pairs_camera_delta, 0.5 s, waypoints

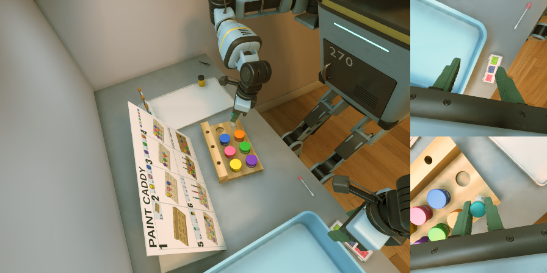R 110 -77 799, -19 54 82, 19 -80 57, 21. L 308 196 464, 1 50 87, 80 -53 30, 60. Base. Camera 683, -8 -59 -80

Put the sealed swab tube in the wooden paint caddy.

R: position x=+0 y=+2 z=+3 rotation rx=+0.3 ry=+0.2 rz=+0.3 grip=+11 | L: position x=+0 y=+0 z=+0 rotation rx=-0.4 ry=+0.1 rz=+0.2 | base forward=+1 left=-1 turn_left=+0.0
